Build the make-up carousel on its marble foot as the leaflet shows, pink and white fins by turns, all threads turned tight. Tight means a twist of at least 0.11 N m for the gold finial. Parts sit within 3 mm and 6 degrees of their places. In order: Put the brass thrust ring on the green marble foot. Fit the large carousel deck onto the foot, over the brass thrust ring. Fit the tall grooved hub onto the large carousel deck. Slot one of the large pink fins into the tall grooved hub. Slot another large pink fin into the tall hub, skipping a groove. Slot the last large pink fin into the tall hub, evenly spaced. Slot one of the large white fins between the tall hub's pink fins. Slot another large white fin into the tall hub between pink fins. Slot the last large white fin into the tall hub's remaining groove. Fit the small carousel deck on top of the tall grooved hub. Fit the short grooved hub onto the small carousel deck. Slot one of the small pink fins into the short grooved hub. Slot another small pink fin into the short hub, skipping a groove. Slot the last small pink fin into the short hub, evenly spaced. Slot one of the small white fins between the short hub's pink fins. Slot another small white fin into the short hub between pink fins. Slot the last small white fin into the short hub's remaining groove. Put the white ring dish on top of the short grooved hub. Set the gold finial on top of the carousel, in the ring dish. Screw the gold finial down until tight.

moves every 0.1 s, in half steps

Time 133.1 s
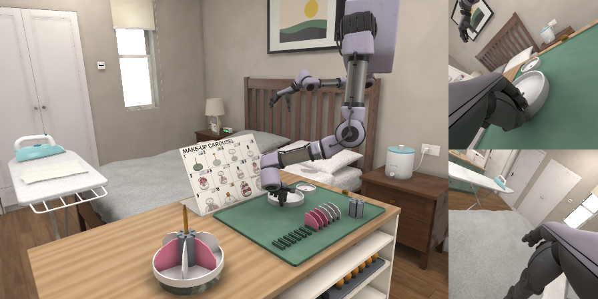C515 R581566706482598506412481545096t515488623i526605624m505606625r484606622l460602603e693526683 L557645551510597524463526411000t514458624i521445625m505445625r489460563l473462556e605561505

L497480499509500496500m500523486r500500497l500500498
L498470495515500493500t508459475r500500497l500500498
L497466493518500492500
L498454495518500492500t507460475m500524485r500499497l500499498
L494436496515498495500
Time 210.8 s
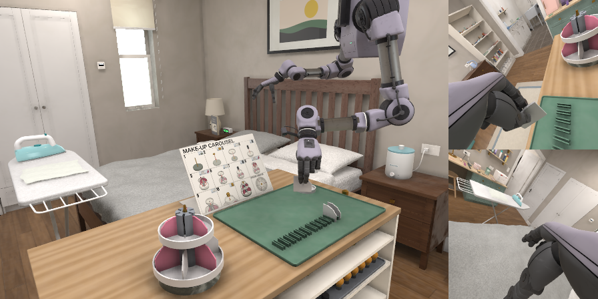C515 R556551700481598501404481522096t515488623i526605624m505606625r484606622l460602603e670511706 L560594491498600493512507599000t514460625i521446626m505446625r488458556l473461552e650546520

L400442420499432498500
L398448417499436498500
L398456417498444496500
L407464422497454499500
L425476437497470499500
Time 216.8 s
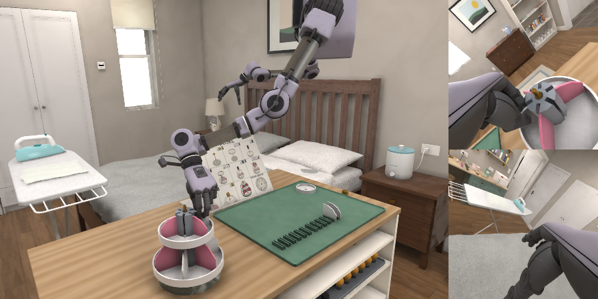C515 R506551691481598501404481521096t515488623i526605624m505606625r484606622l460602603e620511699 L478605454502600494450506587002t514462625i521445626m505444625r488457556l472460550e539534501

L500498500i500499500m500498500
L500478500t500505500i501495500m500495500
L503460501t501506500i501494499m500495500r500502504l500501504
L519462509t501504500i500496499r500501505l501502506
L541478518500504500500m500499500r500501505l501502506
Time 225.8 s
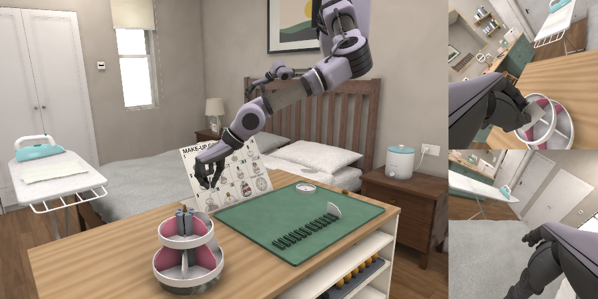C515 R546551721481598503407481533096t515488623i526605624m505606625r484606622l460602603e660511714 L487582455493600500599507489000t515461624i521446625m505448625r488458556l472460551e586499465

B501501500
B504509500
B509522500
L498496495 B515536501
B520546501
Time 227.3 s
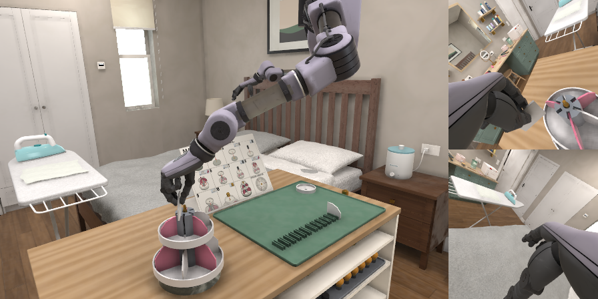C515 R526551696481598503407481532096t515488623i526605624m505606625r484606622l460602603e640511689 L468582430492600500599508490000t515461624i521446625m505448625r488457556l472460551e567499441

L499510518500506500500
L500522533501510497500
L499526536501510497500
L498522525502508499500
L501522511
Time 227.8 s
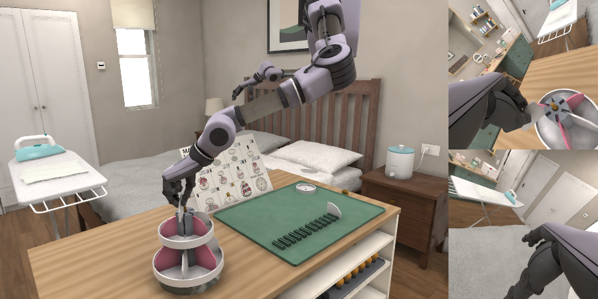C515 R526551696481598503407481532096t515488623i526605624m505606625r484606622l460602603e640511689 L468587436494600501598506483000t515461624i521446625m505448625r488457556l472460551e567505444

L502522504
L501514502
hold
hold
hold
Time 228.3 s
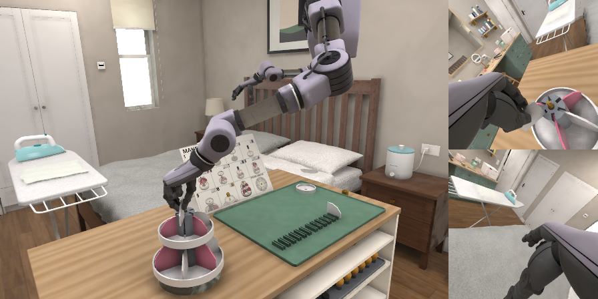C515 R526551696481598503407481532096t515488623i526605624m505606625r484606622l460602603e640511689 L468590437494600502598507483000t515461624i521446625m505448625r488457556l472460551e567508446

L500520500
L500540500
L500556504499498498500
L500558504
L502550504
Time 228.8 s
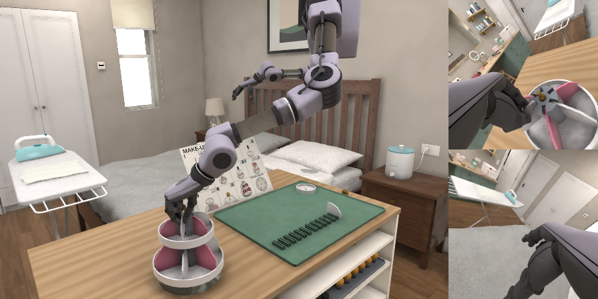C515 R526551696481598504407481532096t515488623i526605624m505606625r484606622l460602603e640511689 L468601438495600502598506483000t515461624i521446625m505448625r488457556l472460551e564517453

L501534502
hold
L500504500
hold
hold
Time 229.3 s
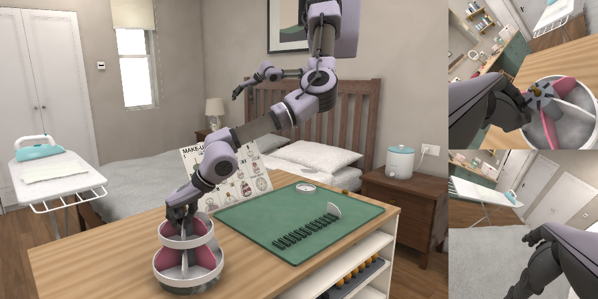C515 R526551696481598503407481532096t515488623i526605624m505606625r484606622l460602603e640511689 L468604438494600501598506483000t515461624i521446625m505448625r488457556l472460551e562520456

L500502500t501488496i499507498m500507497
L500504500t500496499i500502499m500503499
L500504500t500501500i500500499m500499500
L500502500i500499500
Li500499500
L500498500t500501500i500499500m500499500
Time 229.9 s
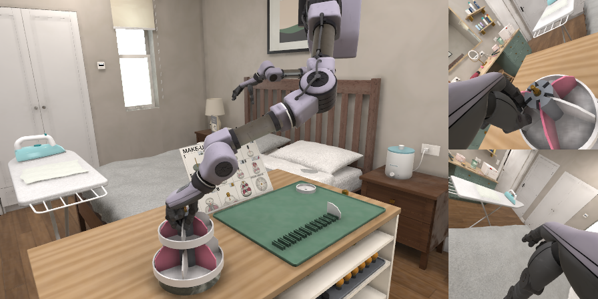C515 R526551696481598503407481532096t515488623i526605624m505606625r484606622l460602603e640511689 L468605437494600501598506483002t515463625i521444625m505447626r488457556l472460551e562520456

L500478500t500503500i500497500m500497500
L502456499t500505499i500495500m500492499r500501503l500501502
L508446503t500503499m500494499r500502506l500501504
L520450511500498500500t500502500i500498500m500496500r500503507l500501504
L543464522500494500500r500502506l500501504
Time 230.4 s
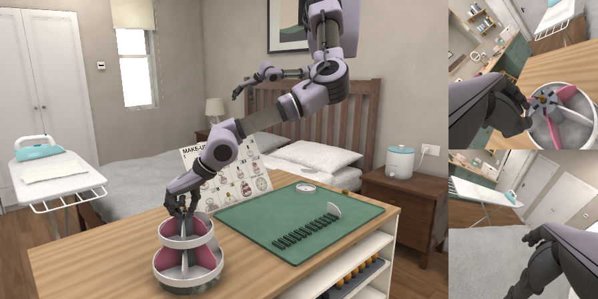C515 R526551696481598503407481532096t515488623i526605624m505606625r484606622l460602603e640511689 L470595438494600500599506484012t515467624i522439625m505440625r489459561l473461555e568513449

L563476533500492500500r500501504l500501504
L571488540502490499500l500501503
L572496542502488499500t500499500l500501502
L575502543502486499500r500500501
L580508545502484499500
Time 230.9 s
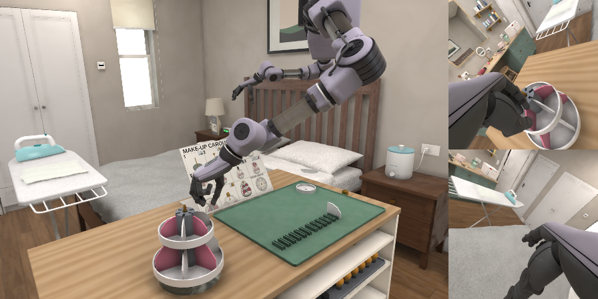C515 R526551696481598503407481532096t515488623i526605624m505606625r484606622l460602603e640511689 L488591448495600500600505494012t515467624i522439625m505439625r489460565l473462559e583501441

L593514550502480499500
L605518556502476499500
L613524560501472497500
L614528562501470497500
L611532561501470497500
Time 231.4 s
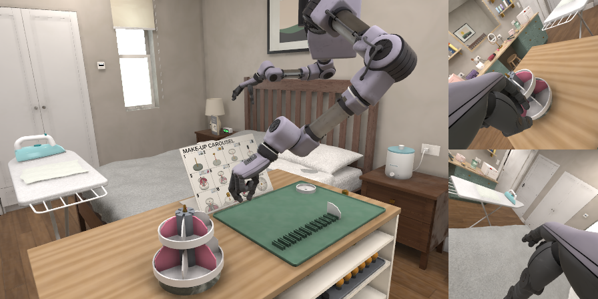C515 R526551696481598503407481532096t515488623i526605624m505606625r484606622l460602603e640511689 L515597463496600499599504516012t515466624i522439625m505439625r489460566l473462559e603502444

L611534559501470497500
L613538560501470497500
L610540558501472497500
L608544558501472497500
L608546558504472498500
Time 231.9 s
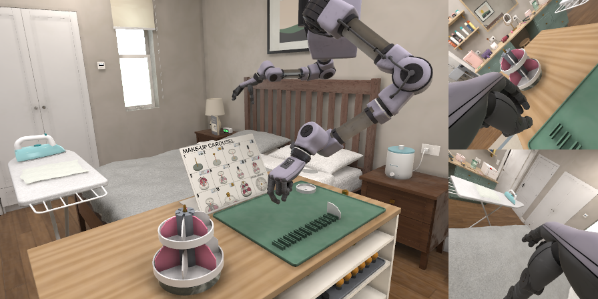C515 R526551696481598503407481532096t515488623i526605624m505606625r484606622l460602603e640511689 L544606478498600498591502542012t515466624i522439625m505439625r489460566l473462559e633514472

L608550558504474498500
L605552556501478497500
L597556554501480497500
L593556550502484499500
L575546538502490499500
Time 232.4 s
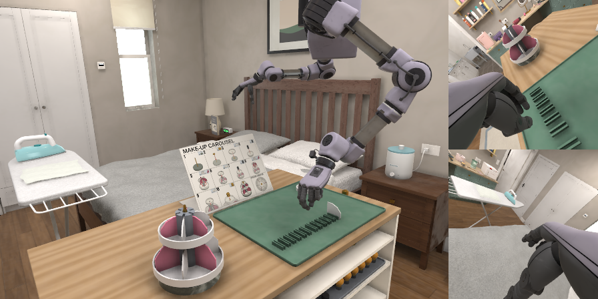C515 R526551696481598504407481532096t515488623i526605624m505606625r484606622l460602603e640511689 L568619491500600499581501559012t515466624i522439625m505439625r489460566l473462559e646515498

L551534525
L523518512
L508506503
L500500500502500499500
L499500498
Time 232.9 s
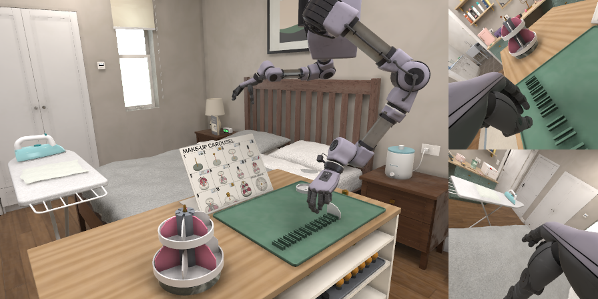C515 R526551696481598503407481532096t515488623i526605624m505606625r484606622l460602603e640511689 L577625496500600499579500561012t515466624i522439625m505439625r489460566l473462559e647515501

hold
hold
hold
B498496500
B493486500
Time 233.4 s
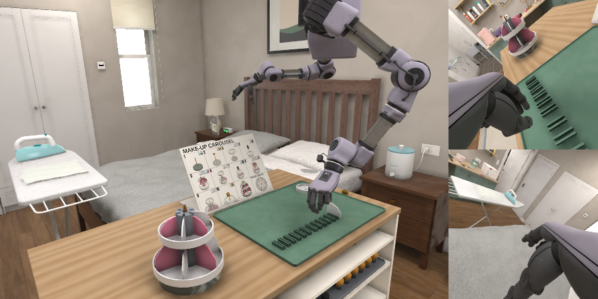C515 R526551696481598503407481532096t515488623i526605624m505606625r484606622l460602603e640511690 L577625496500600500579500561012t515466624i522439625m505439625r489460566l473462559e647515501

B487472500
B481460499
B476451499
B474448499
B476450500
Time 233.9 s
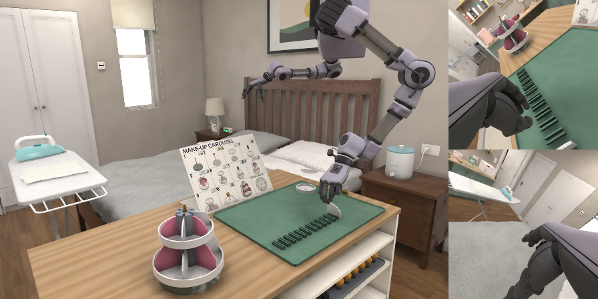C515 R544551717482598504407481532096t515488623i526605624m505606625r484606622l460602603e655511707 L595625517500600500579500561012t515466624i522439625m505439625r489460566l473462559e662515518

B480459500
B485470500
B493485499
hold
hold
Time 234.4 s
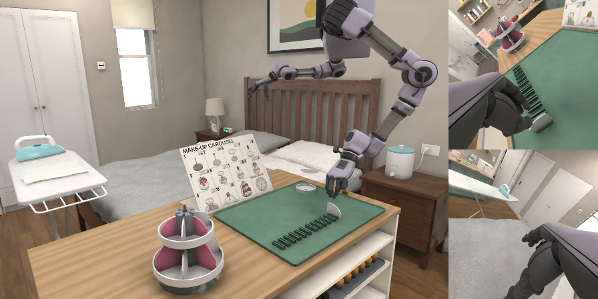C515 R551551726481598503407481533096t515488623i526605624m505606625r484606622l460602603e665511719 L602625525500600500579500561012t515466624i522439625m505439625r489460566l473462559e672515529

hold
hold
hold
hold
L502520499
L502542499
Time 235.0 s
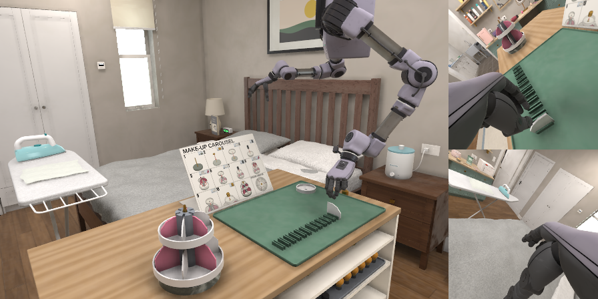C515 R551551725481598503407481533096t515488623i526605624m505606625r484606622l460602603e665511718 L602626525500600500579500561012t515466624i522439625m505439625r489460566l473462559e671516529

L500552500
L501550502
L500542500
L500530500
L500516500
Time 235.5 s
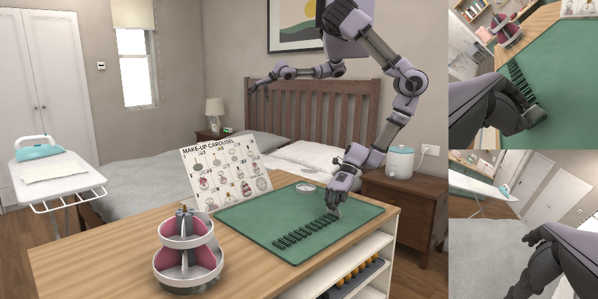C515 R551551726481598503407481533096t515488623i526605624m505606625r484606622l460602603e665511718 L602638525500600500579500561012t515466624i522439625m505439625r489460566l473462559e664523528

hold
hold
hold
L502500499t500496500i500503500m500503500
Lt500495500i500504500m500505500
Lt500495500i500504500m500505500
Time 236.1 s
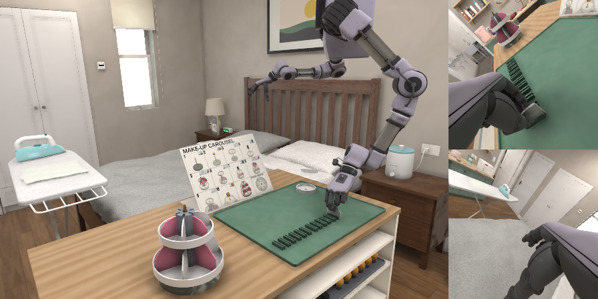C515 R551551726481598503407481533096t515488623i526605624m505606625r484606622l460602603e665511718 L603639525500600500579500561007t515463625i521442625m505442625r489460566l473462559e664523528

Lt500495500i500505500m500505500
Lt500495500i500504500m500505500
Lt500500499i500505500m500500499
Lt501494498i500502499m500502498
Lt502487495i500504498m500505497r500499498l500500498
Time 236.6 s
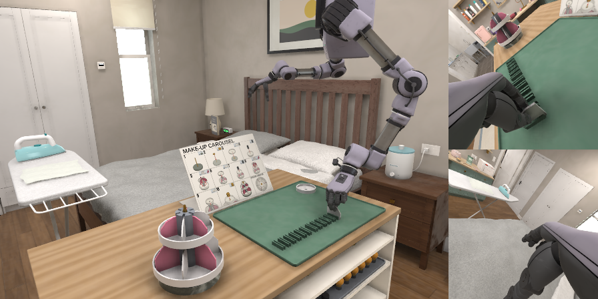C515 R551551726481598503407481533096t515488623i526605624m505606625r484606622l460602603e665511718 L602638525500600500579500561002t515462625i521446626m505445625r489460566l473462559e664523528

Lt502480493i500506497m500508497r500500497
Li499508497r500500497l500500497
Lm500508496r500500497
Lm500509496r500500497l500500498
L503500501r500500497l500500498
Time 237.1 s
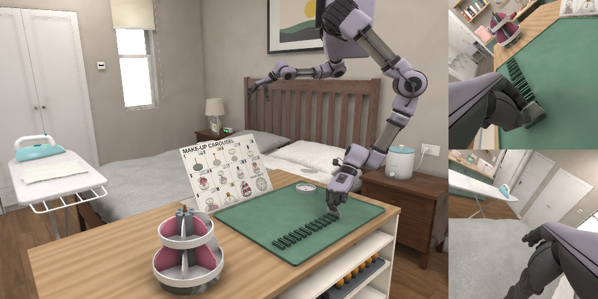C515 R551551726481598503407481533096t515488623i526605624m505606625r484606622l460602603e665511718 L603639525500600500579500561000t514459624i521445625m505445625r489460562l473462556e664523528

Lr500500497l500500498
L503488501497504503500
L503468501493510510500r500499498l500499498
L498456492491512509500
L487454477491508504500
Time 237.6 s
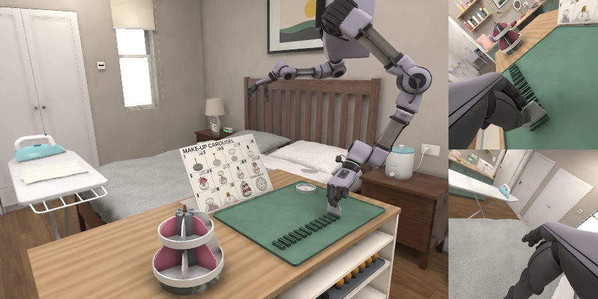C515 R551551726481598503407481533096t515488623i526605624m505606625r484606622l460602603e665511718 L603633525496600496583506556000t515459624i521445625m505446625r488459558l473462553e667519527

L469456457484506499500i499509496m500508496r500499498l500499499
L456456432469508490500
L448462416458510480500
L446468406455510468500r500499500l500499499
L449472402458510456500
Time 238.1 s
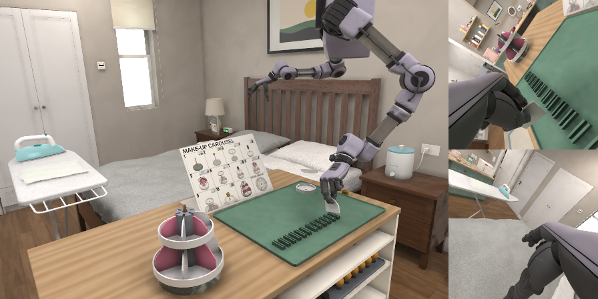C515 R551551726481598503407481533096t515488623i526605624m505606625r484606622l460602603e665511718 L592622506507595469588509547000t515459624i521445625m505446625r488458556l472460551e665519521

L453476403464512446500
L458478403475516436500
L460480402487520429500
L461478410498524428500
L464478422507528433500
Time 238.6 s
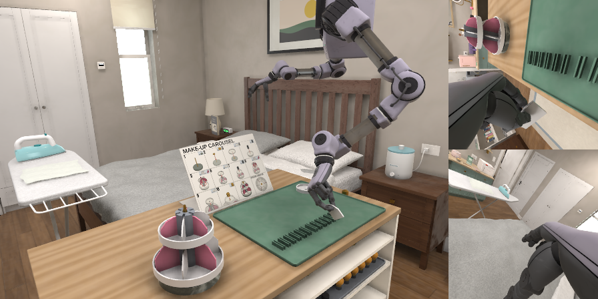C515 R551551725481598503407481533096t515488623i526605624m505606625r484606622l460602603e665511718 L583616480547572449588466533000t515459624i521445625m505446625r488457556l472460551e647524504

L465478439515528441500
L467478460518526452500
L460476481524528461500
L454474497529532463500
L450470510535538462500
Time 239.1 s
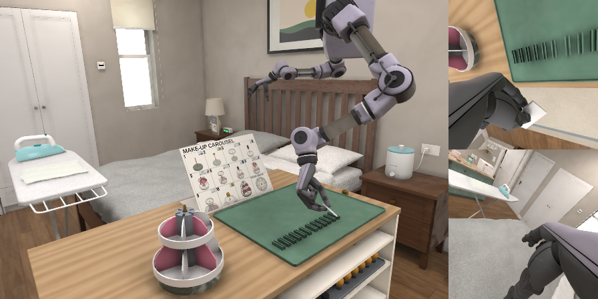C515 R551551725481598503407481533096t515488623i526605624m505606625r484606622l460602603e665511718 L574609470561558445569428501000t515459624i521445625m505446625r488457556l472460551e629520487

L445468523543546460500
L442466531553554463500
L442464533558558467500
L445462534561562474500
L446462536562562483500
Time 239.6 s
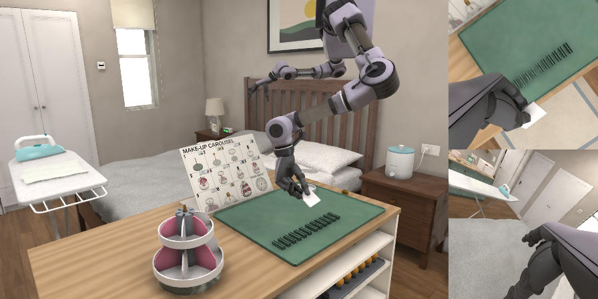C515 R551551726481598503407481533096t515488623i526605624m505606625r484606622l460602603e665511718 L560601478551565444530426440000t515459624i521445625m505446625r488457556l472460551e611514478

L450464536563562489500
L450462536564564495500
L451460533564562501500
L451458533565562508500
L451458531562560511500t503484494
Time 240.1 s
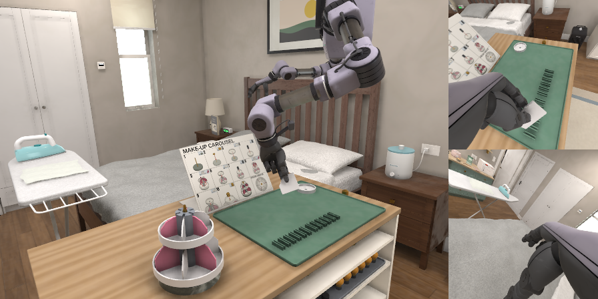C515 R551551725481598503407481533096t515488623i526605624m505606625r484606622l460602603e665511718 L546591488526590466481470406000t515459624i521445625m505446625r488457556l472460551e597505472

L447458533562560516500
L445462529558554517500
L445466523548544518500
L449478514533530514500
L455490507516514506500
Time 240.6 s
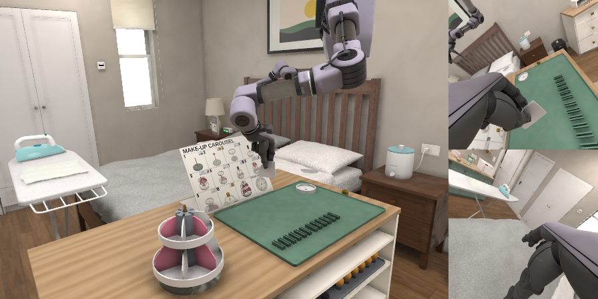C515 R551551725481598504407481533096t515488623i526605624m505606625r484606622l460602603e665511718 L532582496505600504442506419000t515459624i521445625m505446625r488457556l472460551e587508476

L469498503504504500500
L485500500
hold
hold
hold
hold
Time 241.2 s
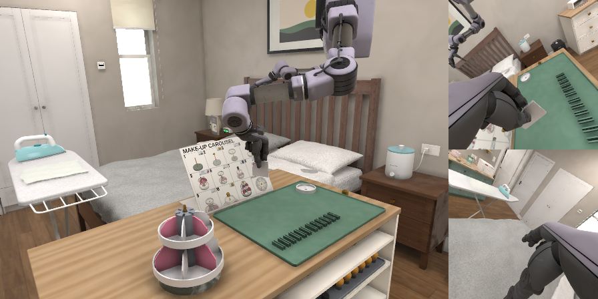C515 R551551726481598503407481533096t515488623i526605624m505606625r484606622l460602603e665511718 L527582497505600506441508420000t515459624i521445625m505446625r488457556l472460551e584512479

hold
hold
L497500499
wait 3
B502502500
B508507500
